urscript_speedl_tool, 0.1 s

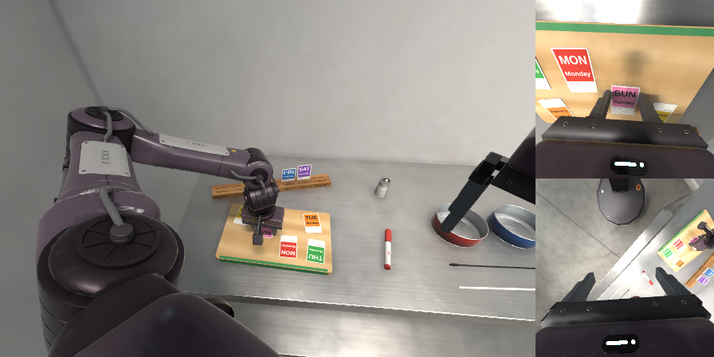R 242 225 129, 0 100 0, -65 0 76, 110. L -9 642 465, 4 97 22, -98 0 19, 49. Camera 675, 0 68 73, 100 0 0

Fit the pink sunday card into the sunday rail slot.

speedl(in_tool([0.000, 0.000, 0.000, 0.00, 0.00, 0.00]), a=5) # right
rq_move(0) # right
speedl(in_tool([-0.054, -0.015, -0.093, -0.08, -0.13, 0.56]), a=5) # left
rq_move(172) # left
